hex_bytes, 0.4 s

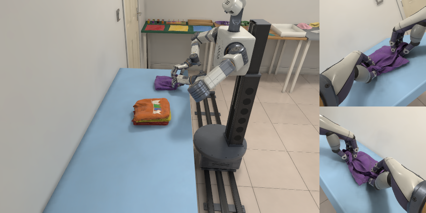R 127 794 1610, -39 85 -36, -80 -50 -32, 6, tips 16 39 123, 21 59 125, 4 60 125, -13 56 122, -27 57 110. L 124 794 1491, -44 84 33, 82 53 -24, 2, tips 16 -42 122, 21 -59 125, 5 -61 125, -12 -57 122, -28 -57 109. Base. Camera 816, 0 55 84, 100 -1 0

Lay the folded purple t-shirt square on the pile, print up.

81D88E74D83E7F3804FFF8008008008008008008008008008008008008008008008177657497C580E7EBFFF800800800800800800800800800800800800800800800800800800
